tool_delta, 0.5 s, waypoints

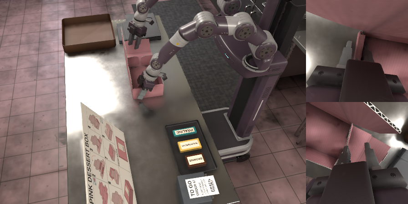R -99 954 1242, -24 96 -17, -74 -6 67, 37. L -58 1057 961, -40 91 -11, -19 4 98, 25. Base. Camera 1086, 1 76 65, 100 -1 0

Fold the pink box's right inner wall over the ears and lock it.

R458578482507518569494 L500500501500500500494 B500500500
